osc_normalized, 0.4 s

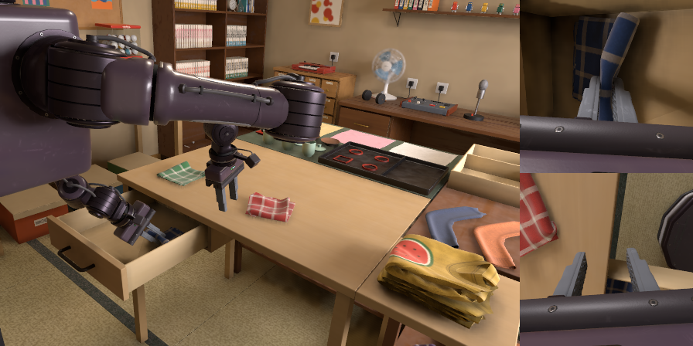R 470 -137 872, 17 0 -98, -97 -17 -17, 45. L 395 63 706, 65 -20 -73, -75 1 -66, 13. Base. Camera -202 -709 1332, 75 53 -39, 60 -80 6

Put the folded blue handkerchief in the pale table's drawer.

[0.000, 0.000, 0.000, 0.000, 0.000, 0.000, 0.17, -0.012, -0.002, -0.035, -0.003, 0.041, 0.003, 0.88, 0.000, 0.000, 0.000]
